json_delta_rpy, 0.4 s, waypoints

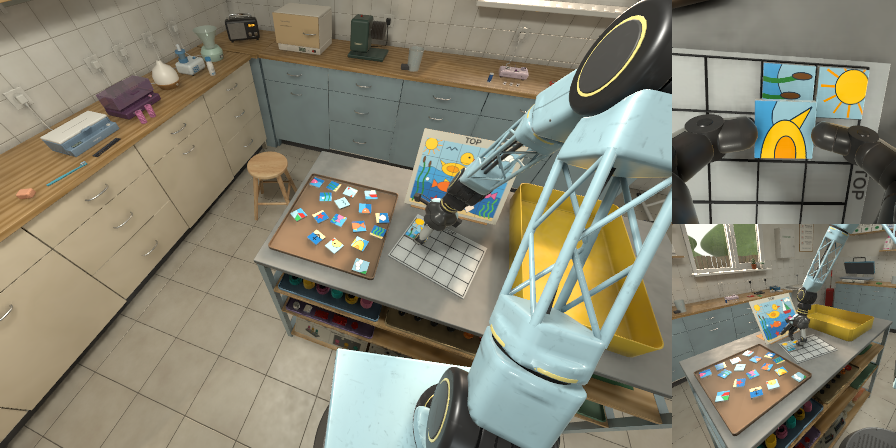R 657 -17 51, 16 20 -97, 88 -47 5, 41, tips 0 -33 158, 30 117 163, 0 32 160, -30 116 165. Base. Camera 15 213 843, 62 9 -78, 14 -99 0

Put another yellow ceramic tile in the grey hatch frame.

{"arm": {"position": {"x": -7.6, "y": -22.4, "z": -19.1}, "rotation": {"roll": 0.0, "pitch": 0.0, "yaw": -1.0}, "grip": 0.17, "thumb": {"thumb_x": 0.0, "thumb_y": 1.7, "thumb_z": -0.5}, "index": {"index_x": 0.0, "index_y": 2.4, "index_z": -1.5}, "middle": {"middle_x": 0.0, "middle_y": -2.3, "middle_z": -1.1}, "ring": {"ring_x": 0.0, "ring_y": 3.3, "ring_z": -2.8}}}
